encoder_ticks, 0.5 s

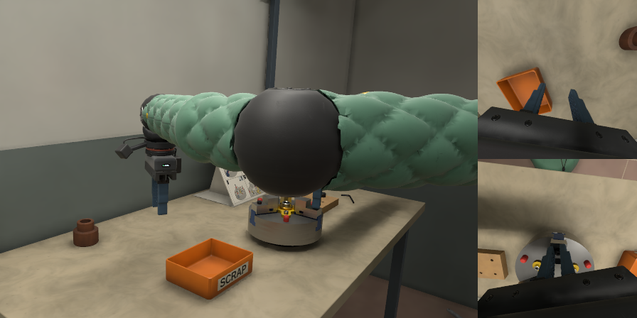R joints 79 22 -83 113 -100 96 71, 626 92 124, 0 0 -100, -32 95 0, 12. L joints 91 57 -93 89 90 -87 92, 850 450 151, 1 0 -100, 87 -50 0, 46. Torso joints 687. Base. Camera 208 1048 451, 57 -80 -21, -81 -59 5
2942,2295,1102,3331,915,3145,2856,12,3085,2700,984,3062,3070,1058,3094,46,687,0,0,2048

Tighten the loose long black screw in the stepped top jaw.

2923,2288,1122,3326,905,3164,3205,0,3085,2700,984,3063,3070,1058,3094,46,687,0,0,2048
